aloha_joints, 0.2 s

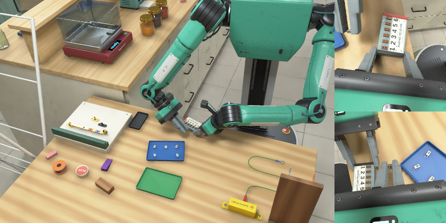R joints 117 -8 146 107 95 79 -158, 577 -271 855, 27 69 -67, 93 -36 0, 10. L joints 50 -3 -55 77 -106 83 -53, 526 -212 818, -28 -61 -74, -91 42 0, 54. Torso joints 560. Camera 1470 -13 1809, -69 -25 -68, -28 96 -7
[0.876, -0.056, -0.958, 1.344, -1.850, 1.452, -0.923, 0.50, 2.051, -0.144, 2.552, 1.861, 1.662, 1.377, -2.749, 0.09, 0.560]

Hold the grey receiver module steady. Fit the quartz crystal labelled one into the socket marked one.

[0.876, -0.057, -0.958, 1.342, -1.850, 1.452, -0.923, 0.41, 2.013, -0.102, 2.556, 1.907, 1.710, 1.533, -2.859, 0.00, 0.559]
